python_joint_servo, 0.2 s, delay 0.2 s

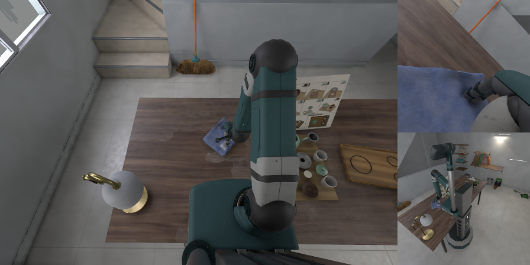R joints -1 49 135 -39 0, 460 22 24, -3 0 -100, 100 2 -3, 96, tips 13 -7 123, 20 106 124, 3 108 124. Torso joints 663. Base. Head 0 60. Camera 6 173 848, 50 0 -87, 0 -100 0
arm.servo_j([-0.017, 0.851, 2.359, -0.688, -0.001])
arm.gripper.move(0.096)
arm.move_thumb(0.013, -0.007, 0.123)
arm.move_index(0.020, 0.106, 0.124)
arm.move_middle(0.003, 0.108, 0.124)
torso.move(0.663)
base.move(0.000, 0.000, 0.000)
head.move(0.002, 1.047)

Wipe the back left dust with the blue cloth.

arm.servo_j([-0.045, 0.859, 2.474, -0.803, 0.001])
arm.move_thumb(0.015, -0.007, 0.123)
arm.move_index(0.021, 0.108, 0.123)
arm.move_middle(0.005, 0.105, 0.127)
